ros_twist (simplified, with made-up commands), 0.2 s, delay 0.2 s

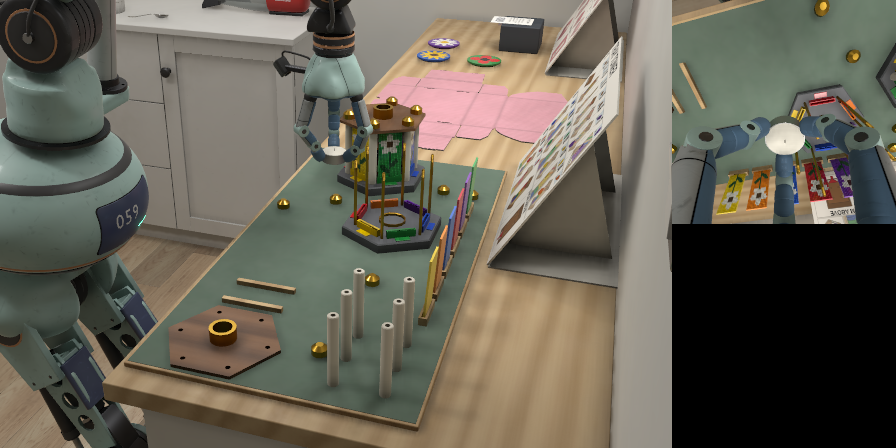R 407 56 167, 0 0 -100, 67 74 0, 33, tips 0 -23 146, 21 13 146, -22 13 146. Base. Camera 767 -1017 634, -28 84 -46, 95 32 0

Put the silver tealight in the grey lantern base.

twist: {linear: {x: 0.137, y: 0.118, z: -0.077}, angular: {x: -0.03, y: 0.03, z: 0.30}}
gripper: {position: 0.018}
thumb: {thumb_x: 0.000, thumb_y: 0.000, thumb_z: 0.000}
index: {index_x: 0.000, index_y: 0.000, index_z: 0.000}
middle: {middle_x: 0.000, middle_y: 0.000, middle_z: 0.000}
cmd_vel: {linear: {x: 0.000, y: 0.000}, angular: {z: 0.00}}
